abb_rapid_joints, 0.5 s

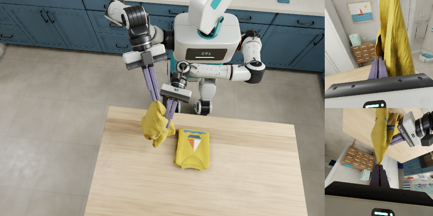R joints -15 143 53 71 -48 80 7, 513 -244 518, 65 24 -72, -36 93 -2, 2. L joints 113 -10 -91 88 35 -80 92, 550 -204 331, 94 -28 -21, -29 -96 0, 2. Torso joints 316. Base. Camera 831 -217 1155, -40 0 -92, -1 100 0
T_ROB_R: MoveAbsJ [-14.6,143.2,53.4,71.1,-47.8,79.6,6.5], vmax, fine, tool0;
T_ROB_R: g_MoveTo 2.0;
T_ROB_L: MoveAbsJ [113.3,-9.9,-90.8,88.2,35.0,-79.9,91.6], vmax, fine, tool0;
T_ROB_L: g_MoveTo 2.0;
Set_torso [315.5];
Set_base [0.0,0.0,0.0];

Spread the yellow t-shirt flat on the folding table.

T_ROB_R: MoveAbsJ [-14.6,143.3,53.4,71.1,-47.8,79.6,6.6], vmax, fine, tool0;
T_ROB_R: g_MoveTo 0.0;
T_ROB_L: MoveAbsJ [113.9,-7.3,-90.3,90.1,36.2,-78.4,88.9], vmax, fine, tool0;
T_ROB_L: g_MoveTo 0.0;
